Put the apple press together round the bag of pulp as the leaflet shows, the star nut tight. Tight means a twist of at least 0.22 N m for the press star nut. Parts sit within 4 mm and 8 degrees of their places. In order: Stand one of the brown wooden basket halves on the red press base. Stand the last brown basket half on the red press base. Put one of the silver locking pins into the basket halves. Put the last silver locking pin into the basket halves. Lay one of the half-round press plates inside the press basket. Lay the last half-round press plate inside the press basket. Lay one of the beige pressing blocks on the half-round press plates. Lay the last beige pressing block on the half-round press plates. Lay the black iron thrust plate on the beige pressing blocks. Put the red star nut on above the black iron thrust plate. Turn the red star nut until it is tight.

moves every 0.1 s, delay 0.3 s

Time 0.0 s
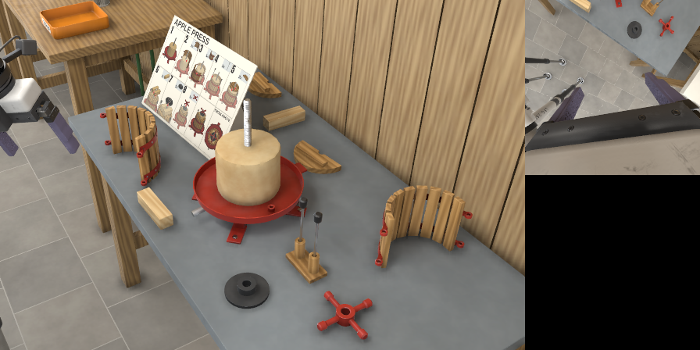C538 R412646456528594517594476475110e349657403

hold
R500501504500499500500e495497500
R501504510501498500460e491493501
R502508520502495500460e487486503
R503511531504492501460e486481504
R503515541505491501460e490480504
R504519548506490501463e506488502
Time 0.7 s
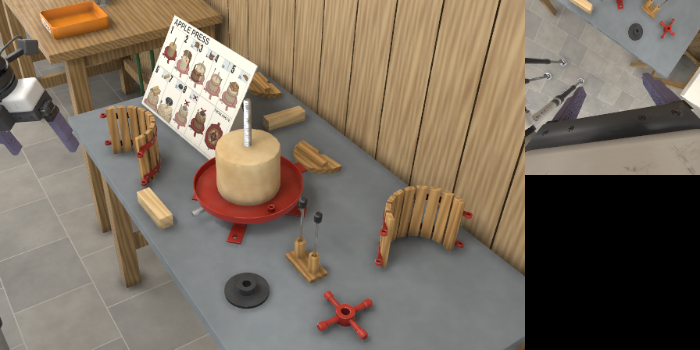C538 R412648460527594519595477478087e346654403

R504522552506489501500e522496500
R504523554506489502500
R503523554506490502500
R503523554506491502500
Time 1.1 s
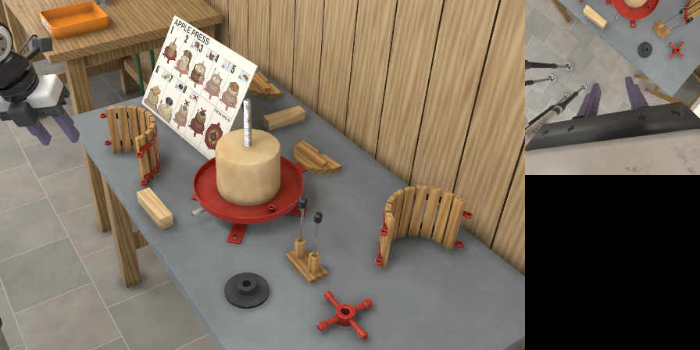C538 R414655479522593529597480490036e348648404

R503523553506491502500e541495507
R503523553505491502500e542493508
R503523554505491502500e545492511
R503522554506491502500
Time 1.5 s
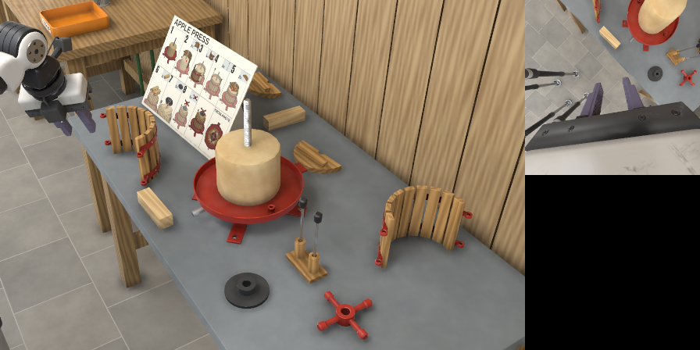C538 R415665501514591539599484502036e364646405

R502523553506491502500
R502523553505491503500
R502523553505491503500
R503523553505491503500
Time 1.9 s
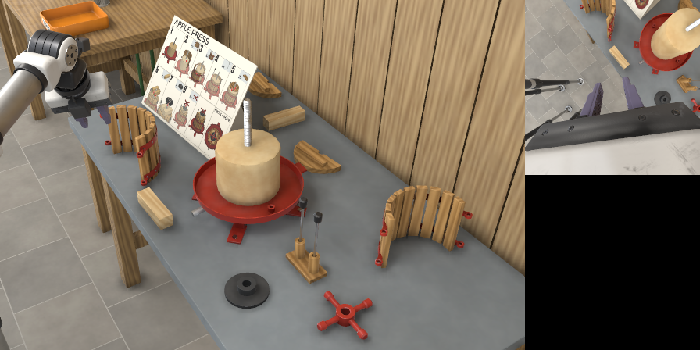C538 R416675522506588546598487514036e384643412

R503523553505491503500
R502523553505491503500
R502523553505491503500
R502523552505492503500
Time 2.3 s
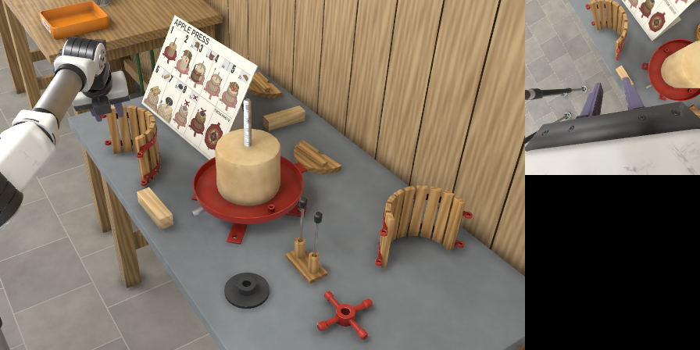C538 R417685544495585552596490526036e405643425

R502523552505492504500
R502523552504491504500
R503523553504491504500
R503524552504492504500
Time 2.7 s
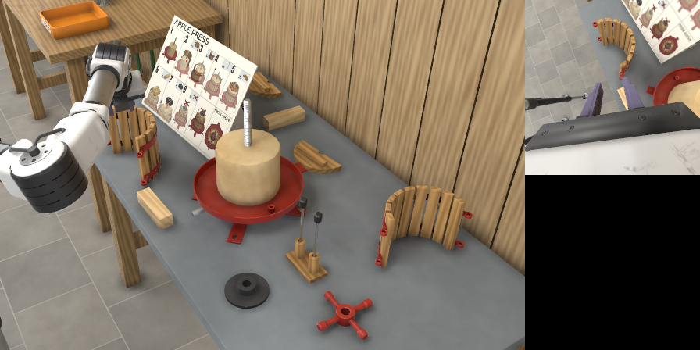C538 R417694565484581556593493537036e423648442

R502524552504492504500
R502524552504492504500
R502523551504492504500
R501522548503492504500
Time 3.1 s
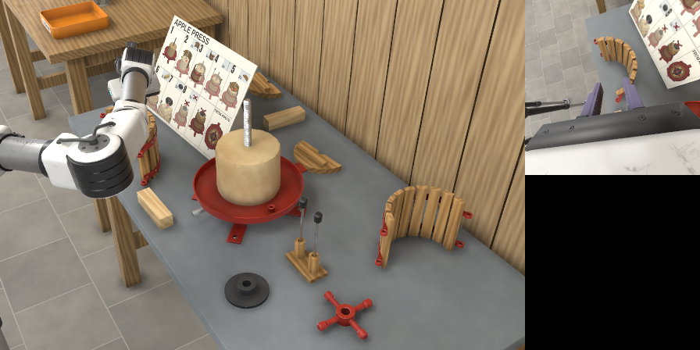C538 R419703587471577557588497548036e436658463

R501519541503493503500
R501516533502495503500
R501510521501497502500
R500504509
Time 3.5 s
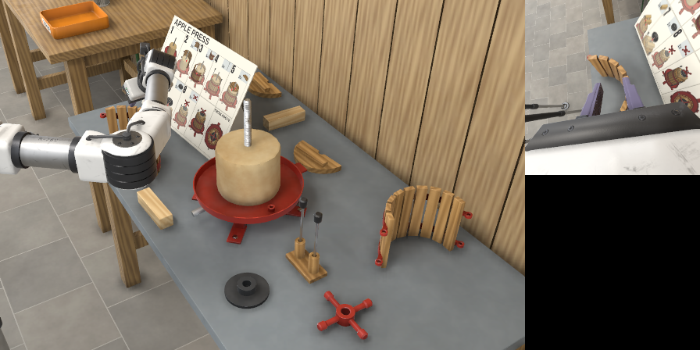C538 R419712606460572557582499558036e440670483

R500501502
R500500500
hold
hold
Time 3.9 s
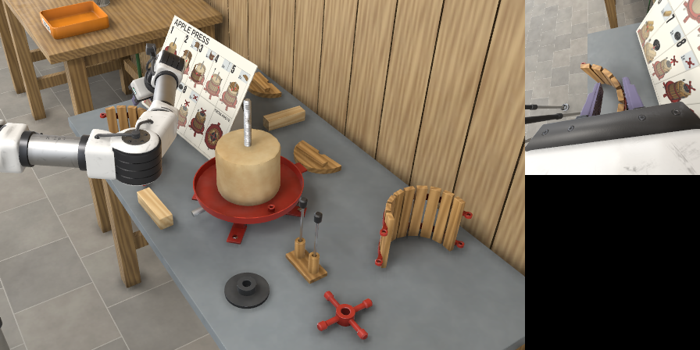C538 R419715612457571556580500560036e441674488

R501503500
R503508500501500500500
R504514501
R505518501
R503520501
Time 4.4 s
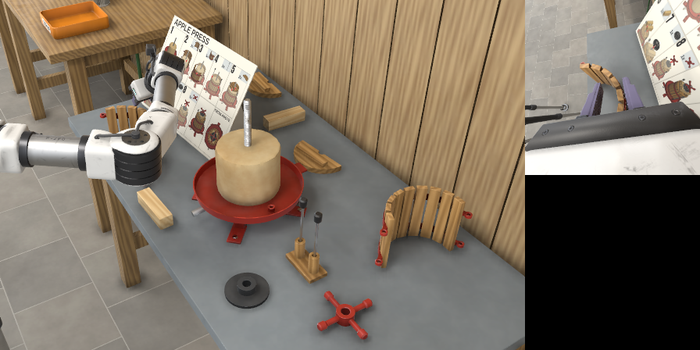C538 R420716612458571557580500560036e441675488

R502520500
R500516500
R500512500
R500507500
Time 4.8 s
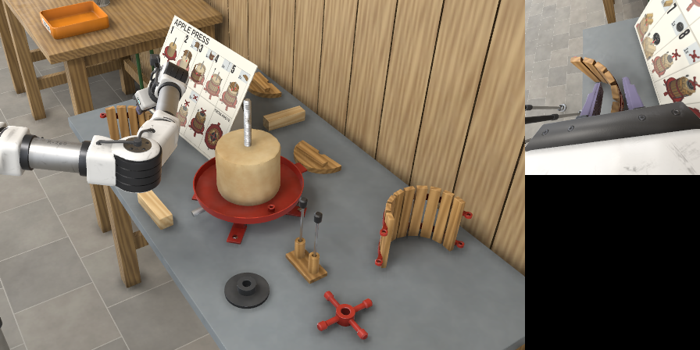C538 R421724612458570557580500560036e440679489

hold
hold
hold
R500500500500500500464
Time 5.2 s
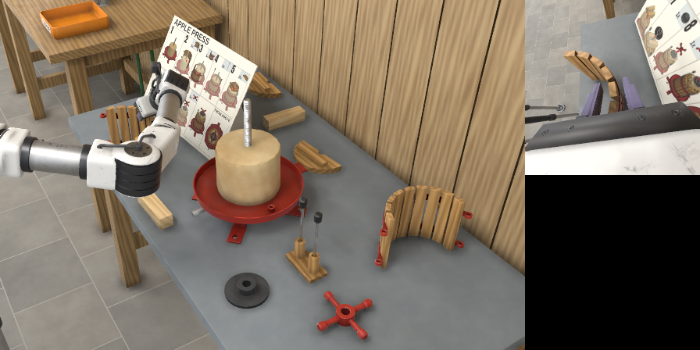C538 R421727612458570557580500560036e440681489

hold
hold
hold
hold
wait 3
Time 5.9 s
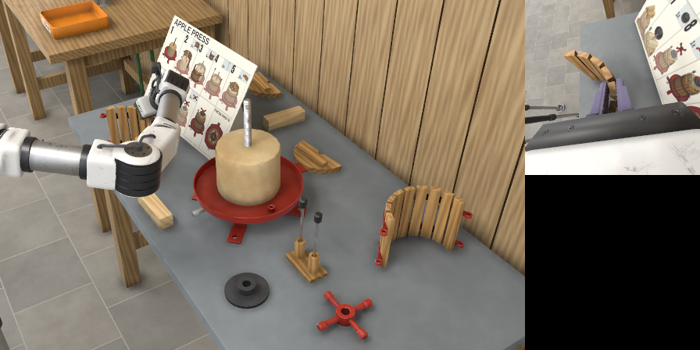C538 R421727612458570557580500560012e440681489

R500497500
R500492500
R500483500
R500474500500500500500
R501463500
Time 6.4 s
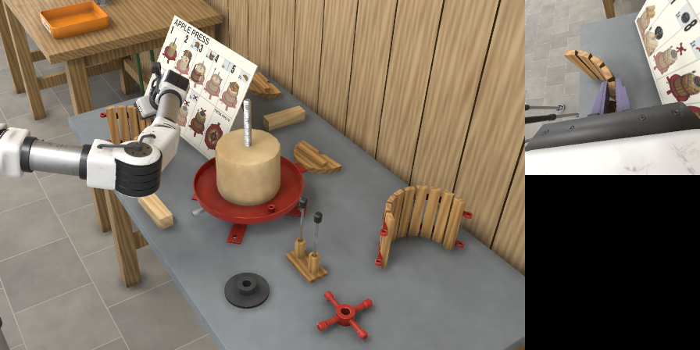C538 R421726612458571557580499560012e440680489

R501456500
R501450499
R501447500
R501445500e500470501
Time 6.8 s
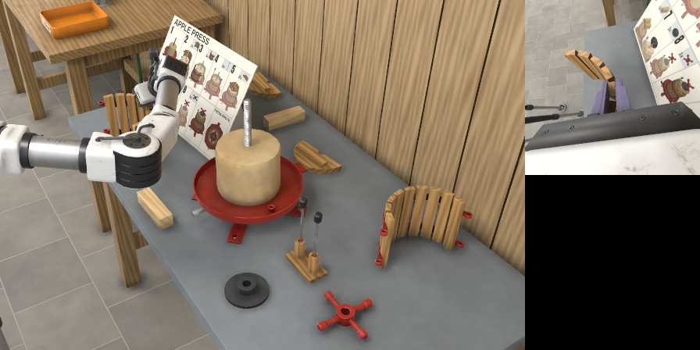C538 R422713612458571557580499560012e441673489

R500446500
R500448500
R500451500
R501459500
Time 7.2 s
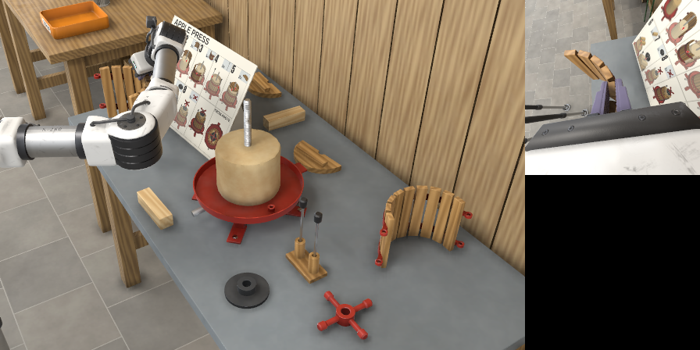C538 R422691612458571557580499560012e441661489

R501468500
R500482500
R500493500
hold
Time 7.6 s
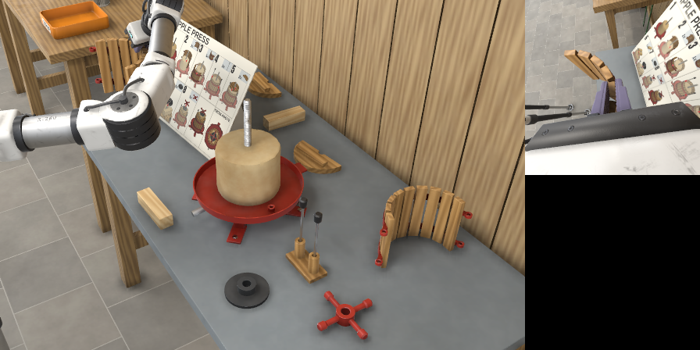C538 R421674612458571557580499560012e440653491

hold
R500499499500500501500 B502498502
B508494507
B517487514
B527480522
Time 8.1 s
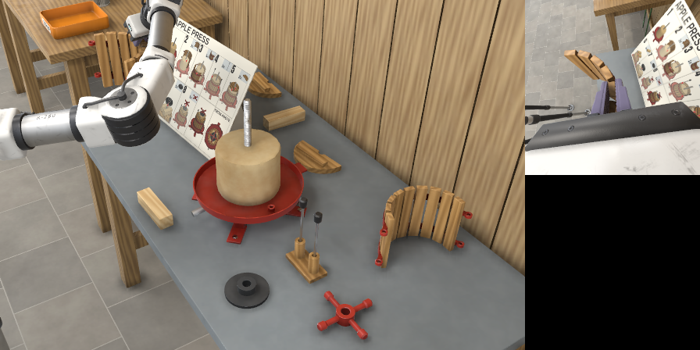C538 R421673612458571557580499560012e440653491

B536474529
B543469536
B548465540
B552462543
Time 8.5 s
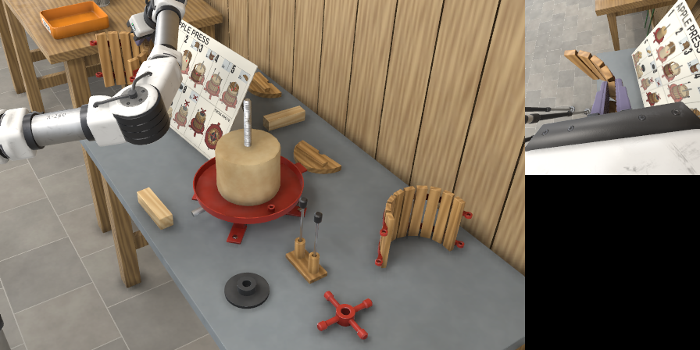C538 R424673614455571555577499564012e451653494

B555461545
B555461546
B554462545
B551463542
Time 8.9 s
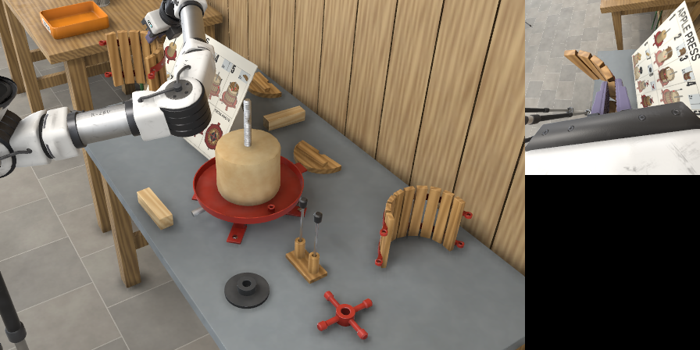C538 R431673618449571549569499572012e472653503

B546466539
B540471534
R499498500 B532477527
B524482520
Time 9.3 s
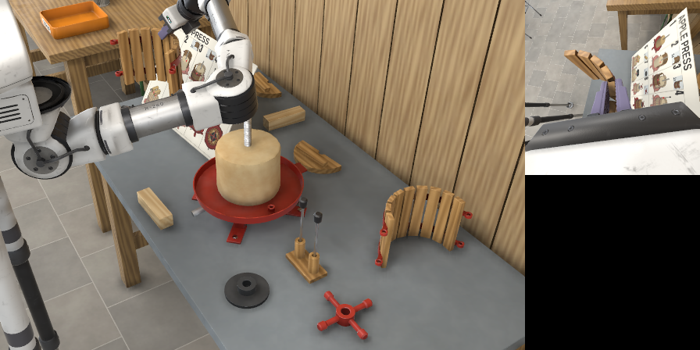C538 R437673624443571542559499581012e492653514

B515489513
hold
hold
hold
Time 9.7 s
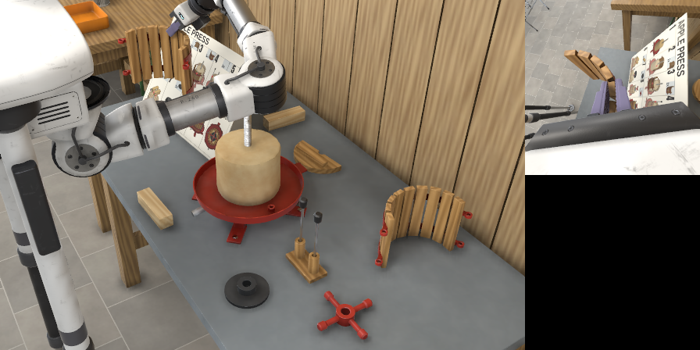C538 R441673628440570538553499585012e502653522

hold
hold
hold
hold
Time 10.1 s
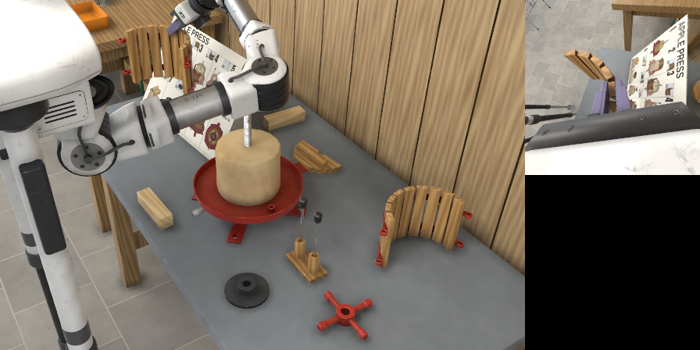C538 R440673628440571538553499585012e502653522

R500499499
R500504499e500505500
R500512500e500513500
R500520500e500520500
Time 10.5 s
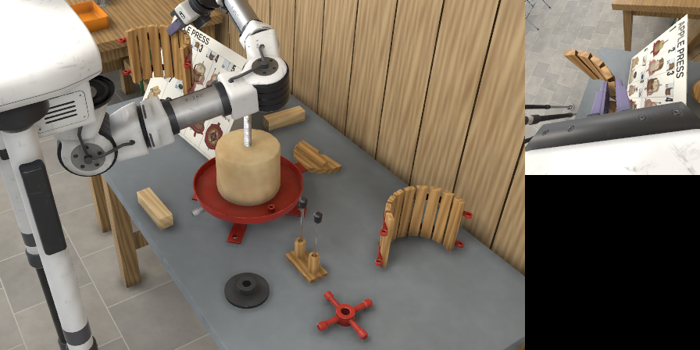C538 R440673628440571538553499585012e502653522

R501525500e500524500
R501526499e501525499
R500519499e500521500
R500517499e500519500
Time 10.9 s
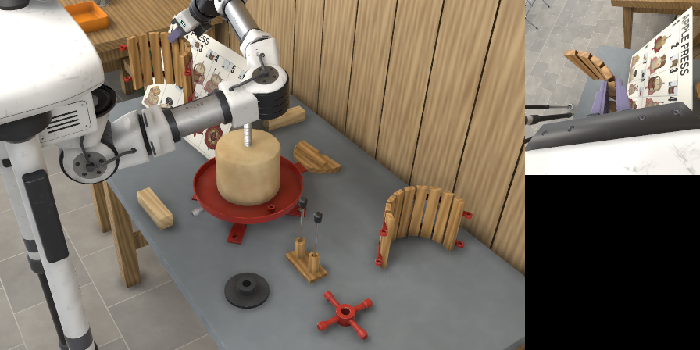C538 R440681628440570538553499585012e502660522

R500514499e499517501
R500509500e499513501
hold
hold
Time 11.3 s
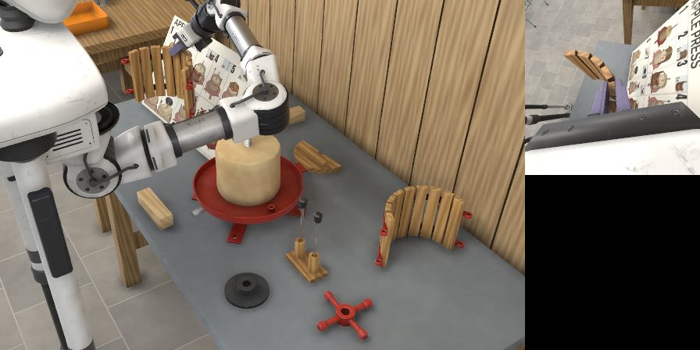C538 R441689628440571538553499585012e502669522

R500498499
hold
hold
R503496498
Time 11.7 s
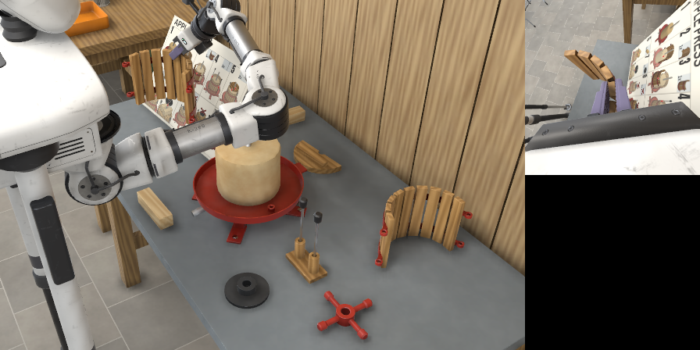C538 R440690628440571538553499585012e502670522

R508493495
R517487491500498500500
R525482486500497500500
R533476483500497501500
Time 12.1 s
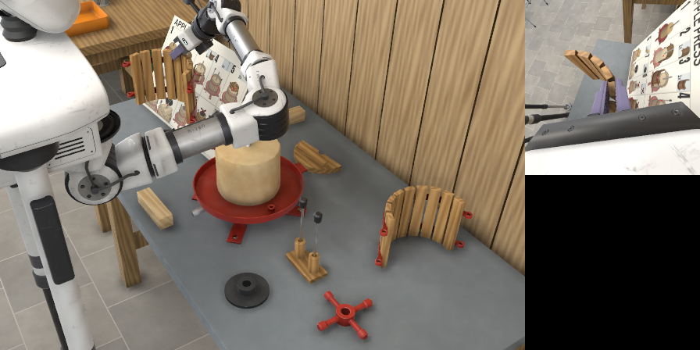C538 R442689627440571538553499585012e502670521

R539472480500497501500
R542471478500496501500
R543472477500497501500
R543475477500498501500
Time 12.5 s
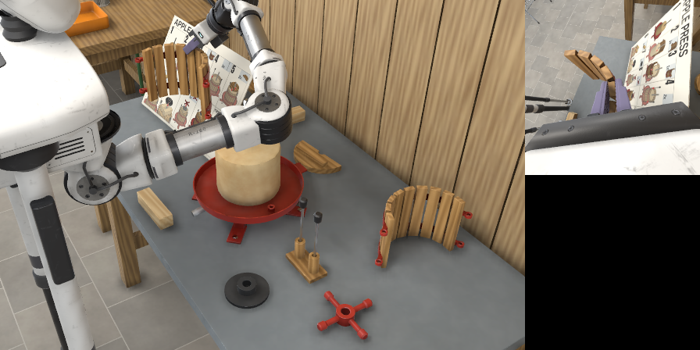C538 R455680621438571535548499587012e504669516

R544480477
R546488477500502500500
R548495476500505500500
R549500476499506501500
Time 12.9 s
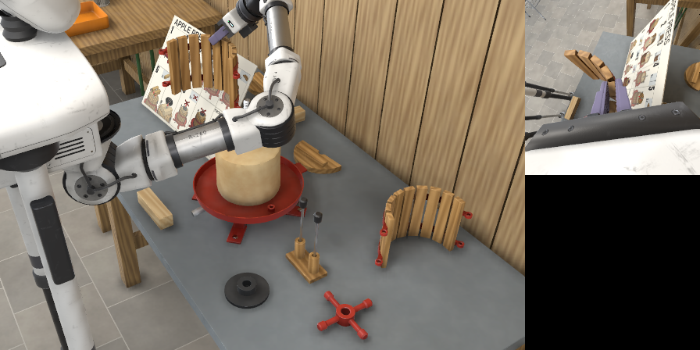C538 R473670611437570533545499589012e505667510

R549503476499507501500
R549505476499507501500
R549505475500507500500
R545509475500509500500e502503477
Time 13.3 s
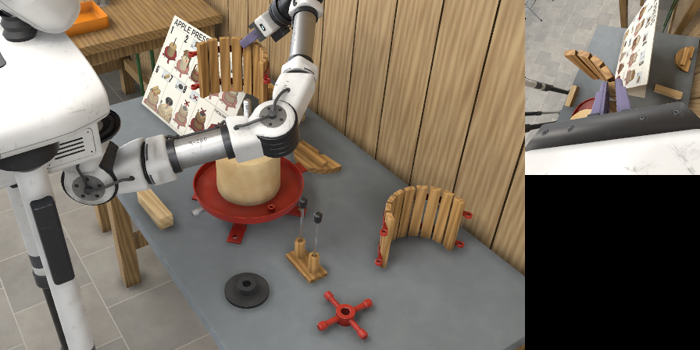C538 R493670602440570537552500585012e506668501

R539515476499511501500e501507472
R531525477499513501500e501514467
R524533478500515501500e500520461
R516539478499515500500
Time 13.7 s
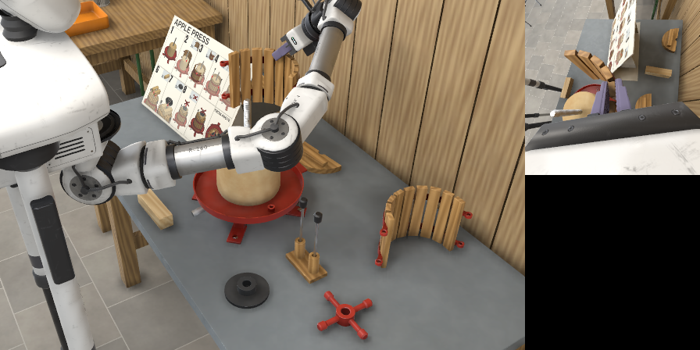C538 R512674592445570545563499578012e507670491

R509541479499515501500
R501539481499512501500
R496534483499509501500
R492526487499505500500
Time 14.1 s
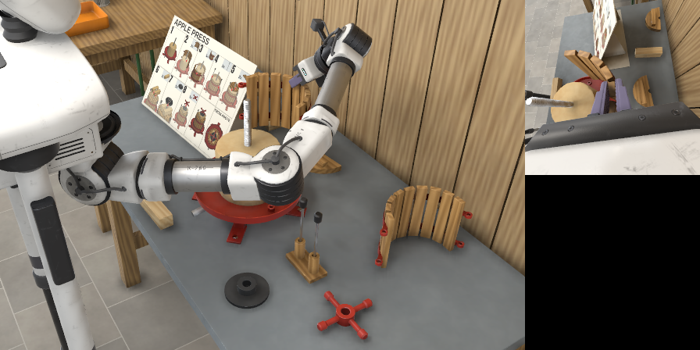C538 R520690583456570556578499562012e507679474

R490518490
R492510494500500501500
hold
hold
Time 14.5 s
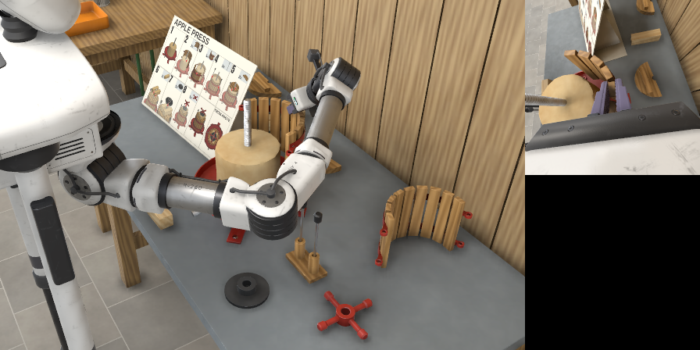C538 R517703578462571559584499555012e504687463

hold
hold
hold
R498500499
R497502498
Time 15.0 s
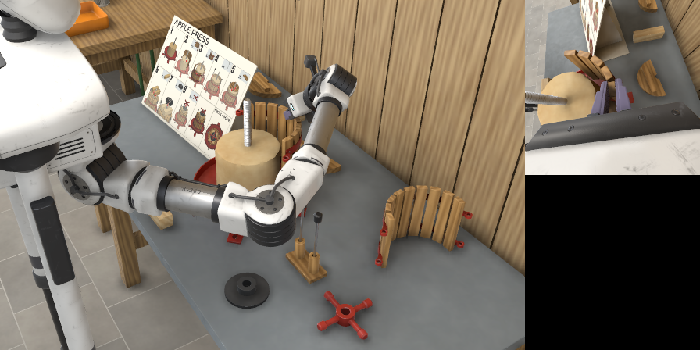C538 R517704577461571559584500555012e504687463

R494505496
R492506495
R491508495
R491508495
R492507496
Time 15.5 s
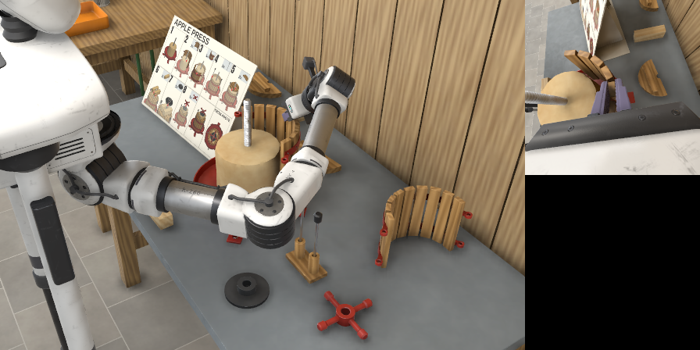C538 R515706576461571559584500555012e503689460

R494505496
R496502497
hold
hold
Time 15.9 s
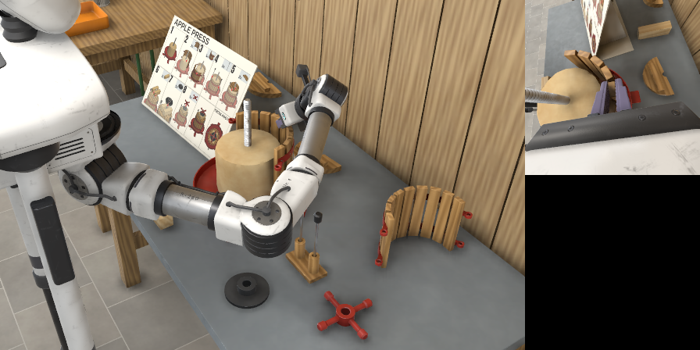C538 R511710575461571559584500555012e502691458

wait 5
R500499499
R500501500501500500500
R500502500
R500503500500499500500
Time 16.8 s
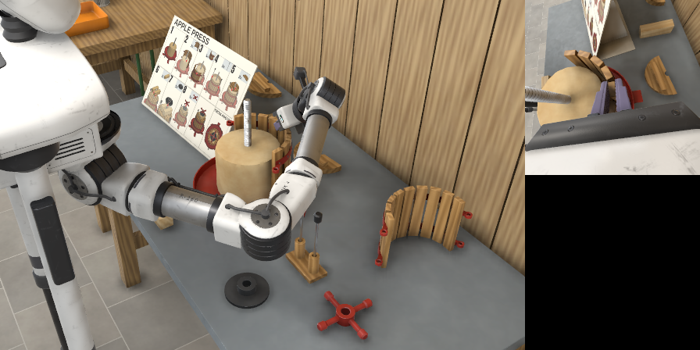C538 R511710574461571559584500555012e502691457

R500503499
R500503500
hold
R499501500
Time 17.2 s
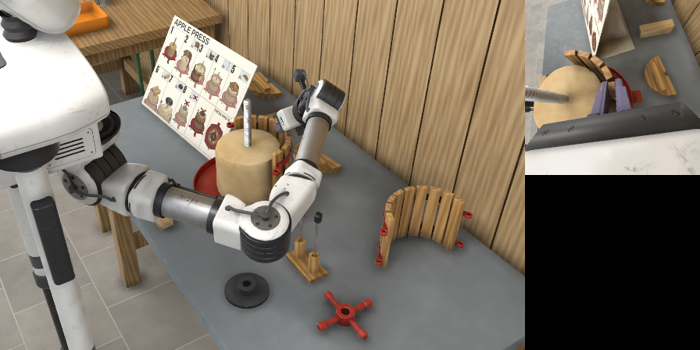C538 R511712574461571559583499556012e501693457

R500499499
hold
hold
R500498500
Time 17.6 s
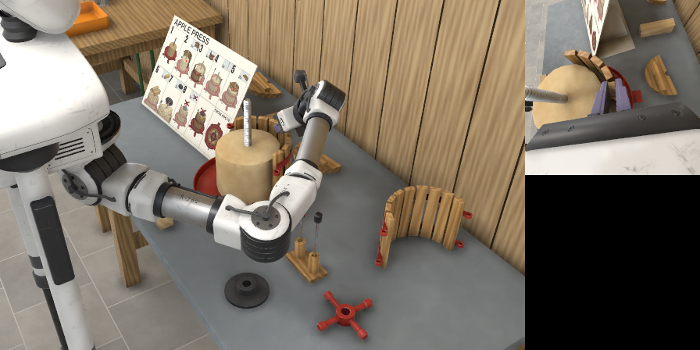C538 R511712574461570559583499556012e501693458

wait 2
R498499499
R497499498
R496499498500501500500
R496499498
R496499497
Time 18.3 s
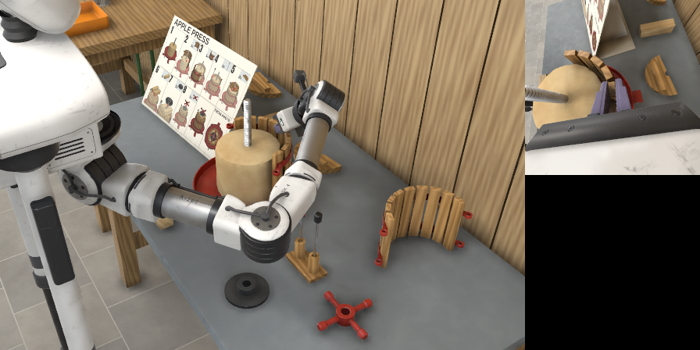C538 R510712574461570560583499555012e501693457

R497499497
hold
hold
hold
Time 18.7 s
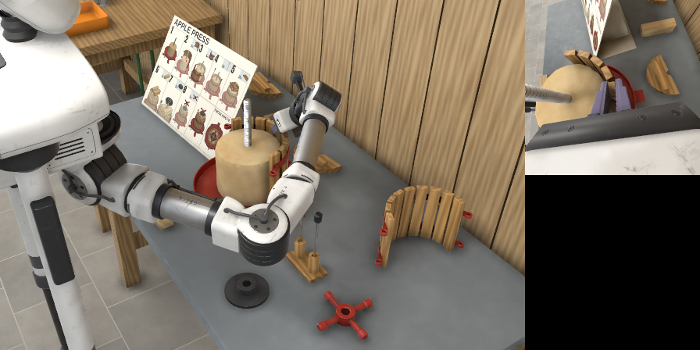C538 R509712573462571560584499555012e501693455

R500500500500501500514
R500500500500501500513
R500500500500500500500
hold
hold
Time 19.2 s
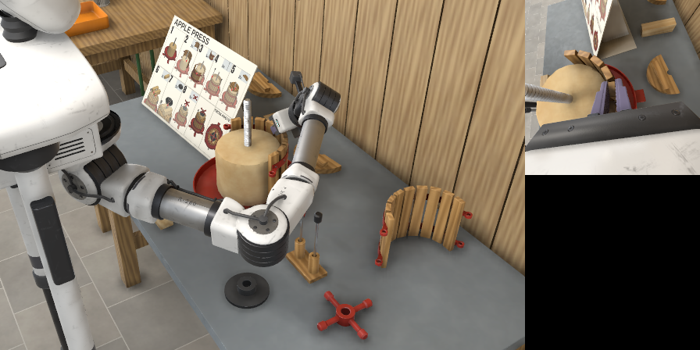C538 R509712573462570560584499554013e501693455

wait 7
R500496500
R501490500
R501482500
R503476499500501500511
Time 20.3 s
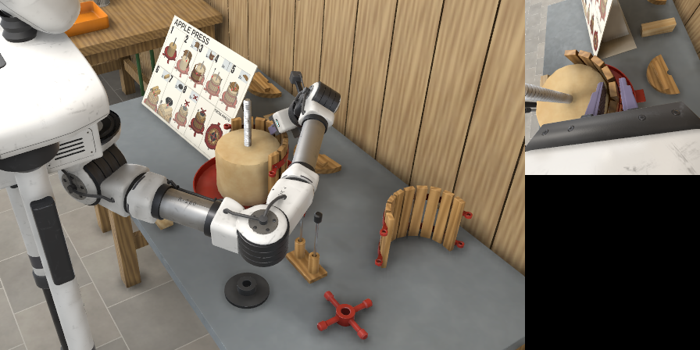C538 R509712573462570560584499554025e501693455

R507474497500504500500
R513475494500508500500
R519482492500512500500
R523490490500515500500
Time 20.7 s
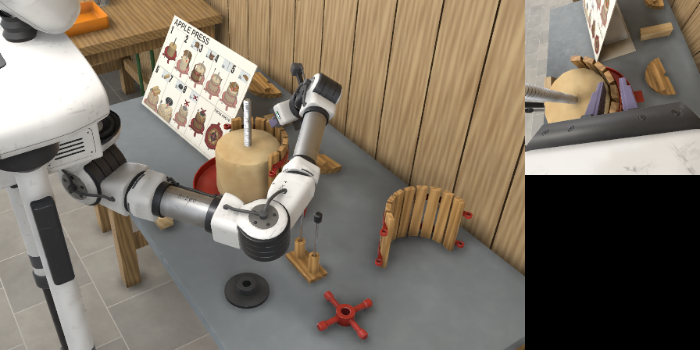C538 R510704573463571560584499554025e501688456

R526497489500518501500
R527500488500519500500
R527502488500520500500
R526502488500520500500
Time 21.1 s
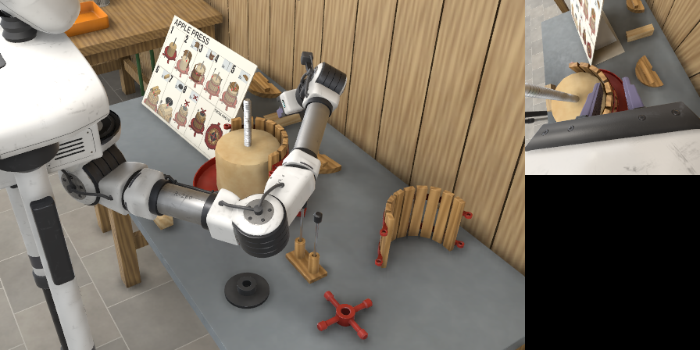C538 R518698569474571566593499537036e499684450

R526503488500520500500
R527503487500519500500
R527503487500519500500
R528504486499520500500
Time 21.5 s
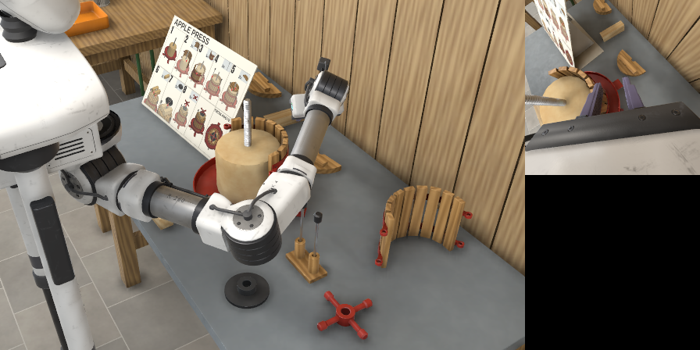C538 R529698564494570571600499509036e495680443

R529505485499520500500
R530506484500520500500
R531507483500520500500
R531508482500520500500
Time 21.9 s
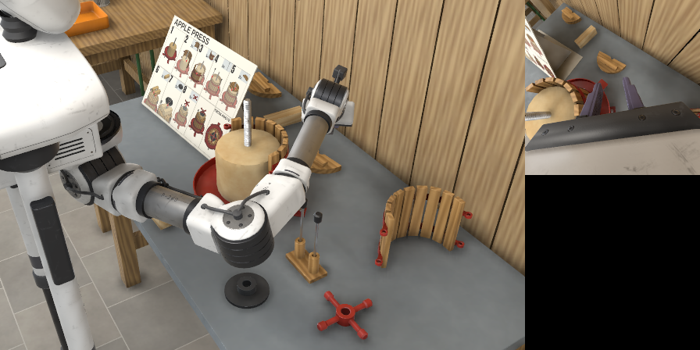C538 R539700560511571570599500485036e492677440

R531508482500519500500
R530508482500519500500
R530508482499520500500
R530507482499520499500
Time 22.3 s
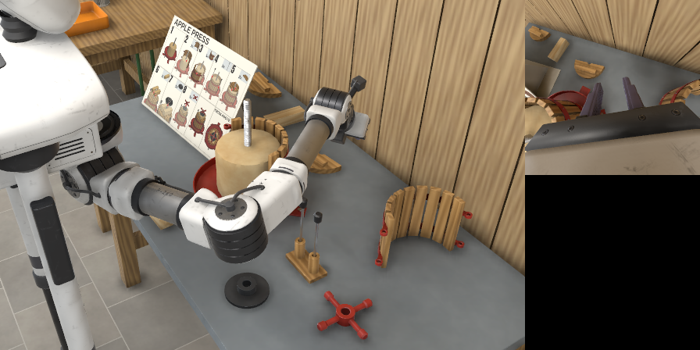C538 R553703552532571563589500454036e489671437

R530507482500520499500
R530508481500520500500
R530508481500520500500e504491509
R530508482500519500500e506491512
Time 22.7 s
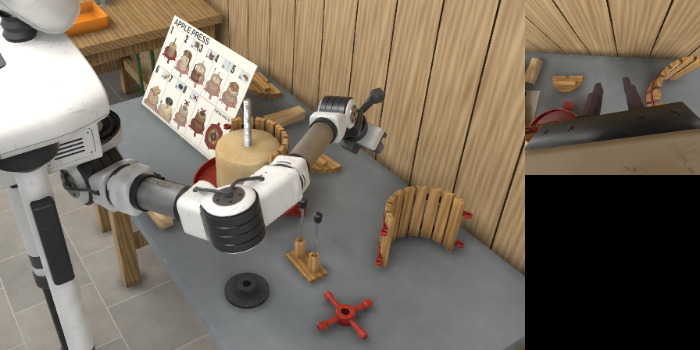C538 R566706544549571551573500431036e489666438

R528508482499519500500e507495512
R525507483499518500500e507499511
R521506486500515500500e506500510
R516505489500511500500
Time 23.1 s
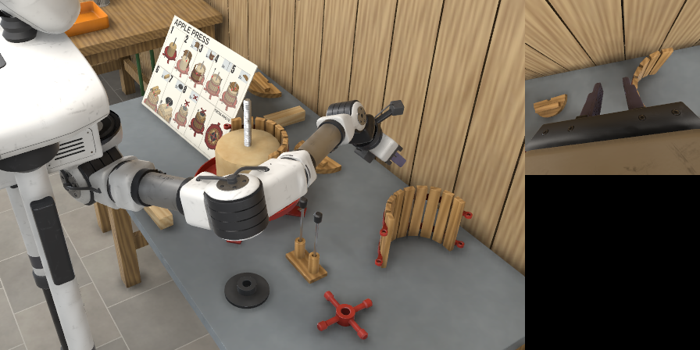C538 R577709538560570538554500416036e490663441

R509502494
R503500498500502500500
hold
hold
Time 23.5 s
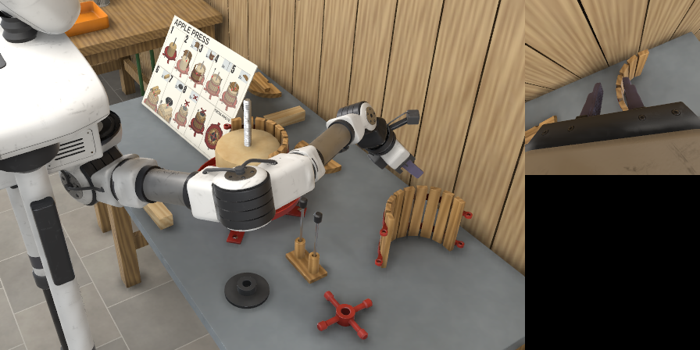C538 R587711531567571524533500406036e493663446

hold
R500505500
R499510500
R499518501
R499522501499500499500
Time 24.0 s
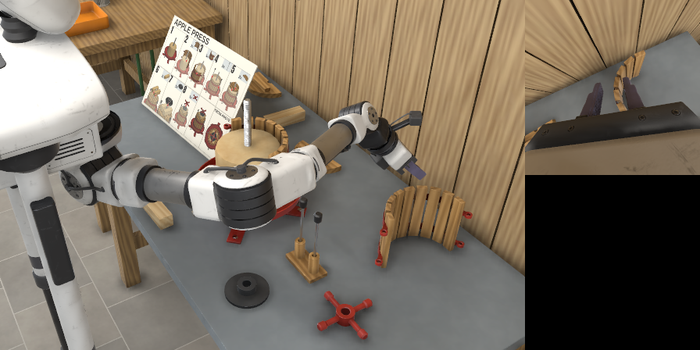C538 R587711531567571523533500405036e493663446

R499524500
R499524500
R500520500
R500514500
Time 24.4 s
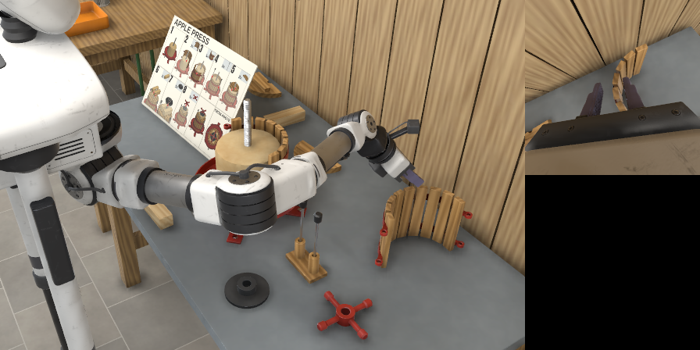C538 R587719532567570523533499405036e494667446

R500507500
hold
R500500500
hold
